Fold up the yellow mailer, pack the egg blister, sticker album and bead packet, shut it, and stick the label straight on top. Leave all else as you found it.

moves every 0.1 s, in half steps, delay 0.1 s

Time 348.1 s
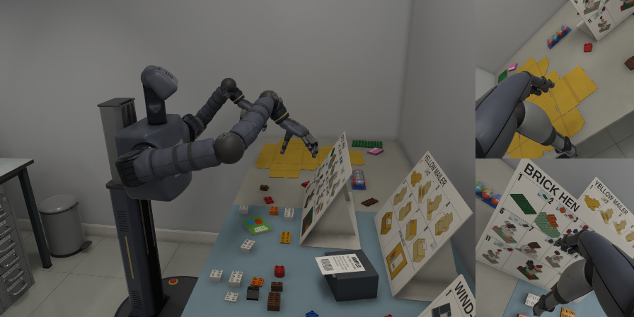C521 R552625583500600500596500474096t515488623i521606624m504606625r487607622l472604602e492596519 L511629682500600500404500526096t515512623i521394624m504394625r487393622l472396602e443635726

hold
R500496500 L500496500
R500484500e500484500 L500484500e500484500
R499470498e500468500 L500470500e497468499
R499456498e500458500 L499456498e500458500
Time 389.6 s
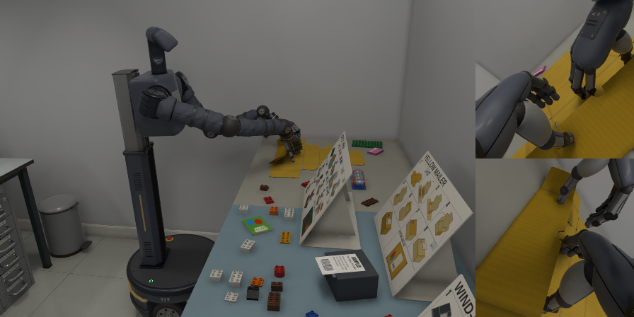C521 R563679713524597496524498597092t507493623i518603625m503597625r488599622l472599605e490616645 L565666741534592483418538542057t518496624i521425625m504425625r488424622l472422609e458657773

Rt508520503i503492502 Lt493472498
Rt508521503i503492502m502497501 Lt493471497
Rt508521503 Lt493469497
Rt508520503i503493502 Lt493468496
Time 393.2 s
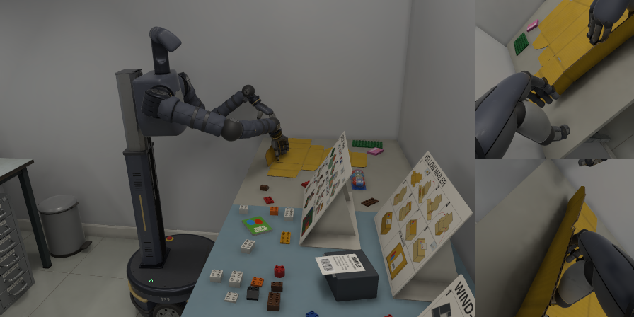C521 R546678717515599498524498597061t515508624i520584625m504585625r488586621l472588609e490615631 L533655773500600500407500537046t515484625i521422625m504422625r488422622l472420609e447650799

R492540498
R495540496t503500501i502503500
Ri503504500
Rt505501501
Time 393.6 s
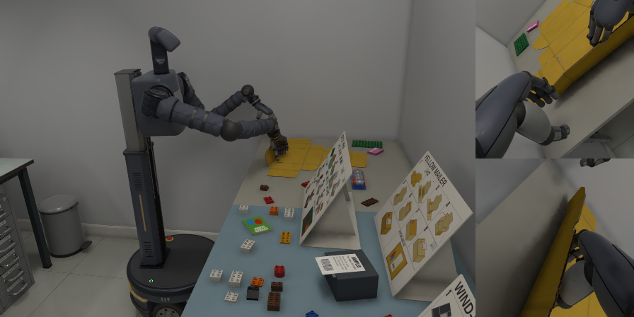C521 R545678717517599498525498597062t512507624i518583625m504585625r488586621l472588609e490615631 L533655773500600500407500537046t515484625i521422625m504422625r488422622l472420609e447650799

Rt505501501i503505501
Rt506501501i504505501
Ri504506501 L504502500
Rt507501502i505506501 L502500499
L500500500
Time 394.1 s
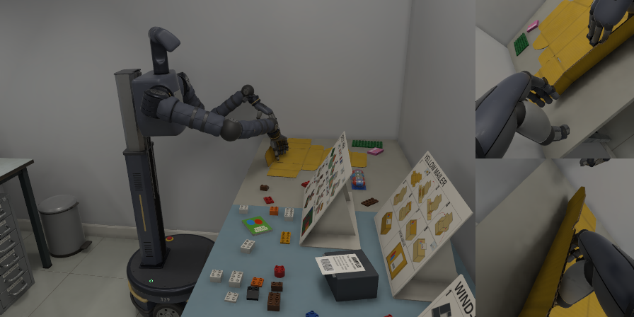C521 R545678717517599498525498597062t513508624i519583625m504585625r488586621l472588609e490615631 L532655773500600500407500537046t515484625i521422625m504422625r488422622l472420609e447650799

Rt507501501i505506500
Ri505506500
Rt504504500i502499500m500498500
Rt503515499i500492500m500495500
R495538496t503519498i500490499
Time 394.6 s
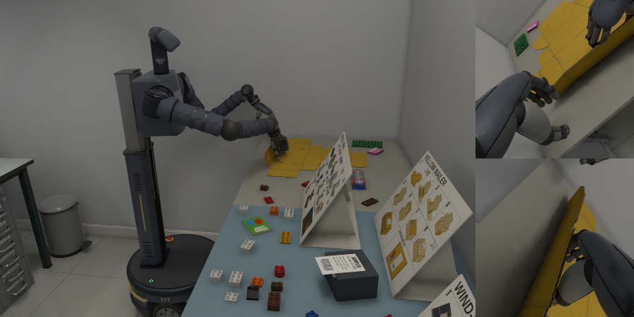C521 R545678717517599497525498597062t513508625i521585625m504585625r488586621l472588609e490615631 L532654773500600500407500537046t515484625i521422625m504422625r488422622l472420609e447650799

R495530496t503515499i500493500m500498500
R494526490t504511500i501495501m500501500 L499502494500498500500
R486524478498494501500t504505500i501497501m500502500 L482502478500496500500
R480524468498492501500t504501500i501497500m500502500 L467502462500494500500
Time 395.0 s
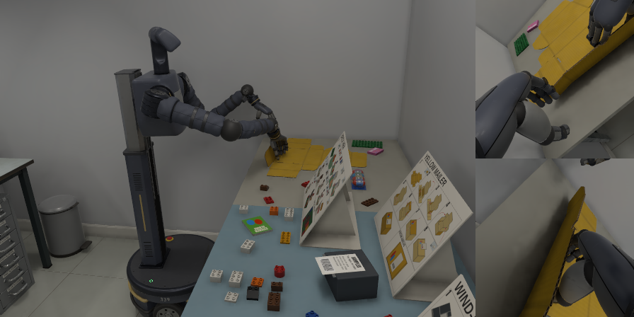C521 R545678717516599497525498597055t511514624i519585625m504581625r488586621l472588609e490615630 L532655773500600500407500537046t515484625i521422625m504422625r488422622l472420609e446650799

R474524462498492504500t504496501m500502500 L461500456500492500500
R475524459498492504500t504494501i502495500e491502463 L460500454501492502500e482520478
R476524458497492502500t504492501 L461502456501492502500
R479524459497494502500i501497500m500501500 L464504457498492501500
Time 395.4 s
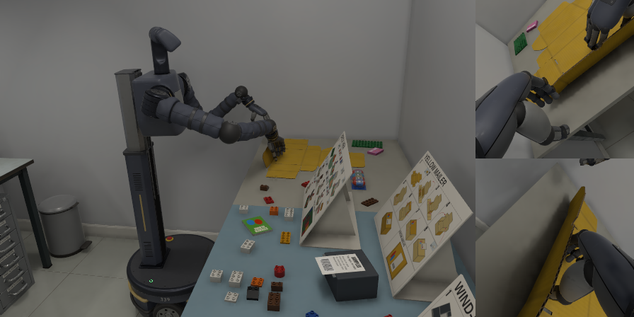C521 R541678711517599499519498598051t511519623i520587625m504584625r488586621l472588609e488615622 L523654764501600500405501532046t515484625i521422625m504422625r488422622l472420609e442654796

R476524458498494504500t503491501 L464502457498492501500
R476524458498494504500 L461502456501492502500
R476524458497492502500 L463500455501492502500
R478524457497492502500t504491501 L471500464
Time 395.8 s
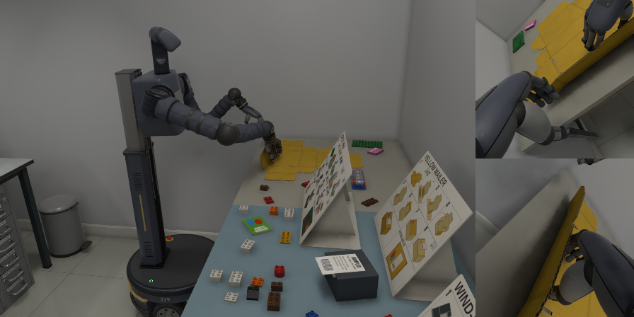C521 R536678704517599499515498599052t511519623i520587625m504584625r488586621l472588609e486615615 L515655755500600500403500526046t515484625i521422625m504422625r488422622l472420609e438657792

R478524457498492504500i501498501m500501500 L487502482500498500500
R481524465
R488524477 L502502499
hold
